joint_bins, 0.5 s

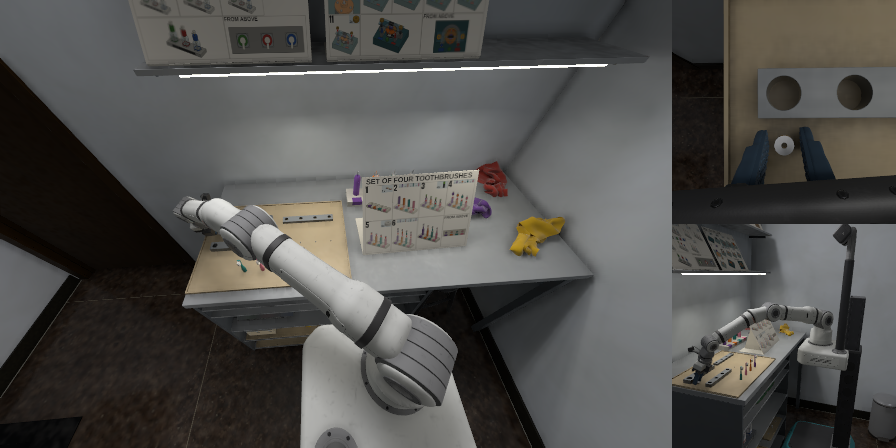R joints -52 75 42 -19 50 -123, 597 586 21, 34 3 -94, 9 -100 0, 30. Torso joints 583. Base. Camera 0 145 759, 63 -4 -77, -7 -100 0

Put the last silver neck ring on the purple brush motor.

128 128 128 128 128 128 0 128 128 128 128
